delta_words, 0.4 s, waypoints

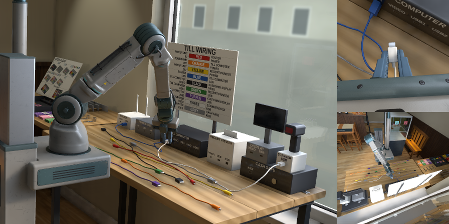R 34 527 2022, 13 88 45, 96 1 -29, 16. Base. Camera 1410, 1 19 98, 100 -7 0

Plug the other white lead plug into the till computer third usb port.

R right 69 down 4 near 58 cw 28 close 16 B500500500
